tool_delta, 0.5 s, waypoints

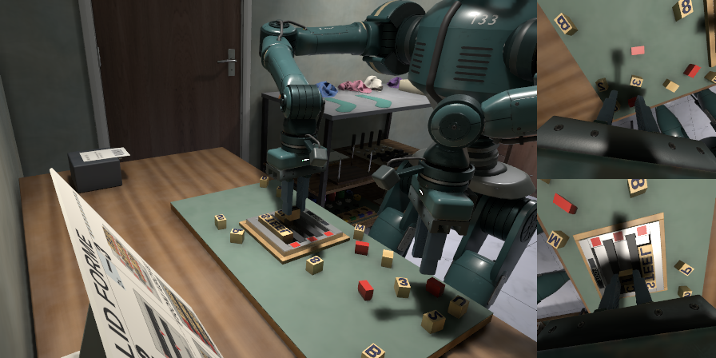R 63 342 683, 0 100 0, -84 0 -55, 23. L 244 319 479, 0 100 0, 8 0 100, 32. Base. Camera 423, 1 39 92, 100 -4 0

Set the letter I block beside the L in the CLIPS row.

R499501516500500500491 L500500500 B499500500
